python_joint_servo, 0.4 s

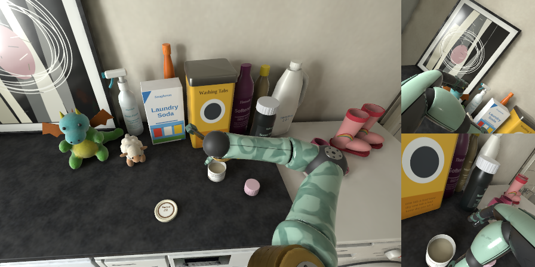R joints 116 89 69 126 54 106 -41, 341 -413 146, 37 -5 -93, -20 -98 -2, 81, tips 13 -10 103, 18 89 104, 3 90 105. L joints 139 69 62 113 -31 -20 49, 408 93 395, -2 -99 -13, -100 2 0, 81, tips 13 10 103, 18 -89 104, 3 -90 105. Torso joints 725. Camera 110 -63 600, 50 -56 -66, -75 -67 0
right.servo_j([2.016, 1.545, 1.208, 2.193, 0.934, 1.859, -0.713])
right.gripper.move(0.081)
right.move_thumb(0.013, -0.010, 0.103)
right.move_index(0.018, 0.089, 0.104)
right.move_middle(0.003, 0.090, 0.105)
left.servo_j([2.427, 1.208, 1.081, 1.973, -0.533, -0.357, 0.852])
left.gripper.move(0.081)
left.move_thumb(0.013, 0.010, 0.103)
left.move_index(0.018, -0.089, 0.104)
left.move_middle(0.003, -0.090, 0.105)
torso.move(0.725)

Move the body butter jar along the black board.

right.servo_j([1.894, 1.503, 1.077, 2.077, 0.847, 1.710, -0.609])
left.servo_j([2.495, 0.983, 0.654, 2.190, -0.665, 0.185, 0.918])
